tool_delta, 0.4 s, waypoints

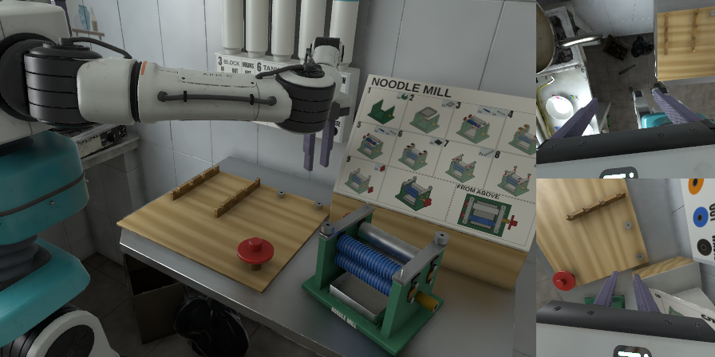R 127 404 834, 0 100 -1, 87 1 50, 37. L -524 172 959, 0 100 0, 87 0 -49, 128. Base. Camera 578, 1 47 88, 100 -2 0

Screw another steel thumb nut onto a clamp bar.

R549496517500500441500 L500500500 B500500500
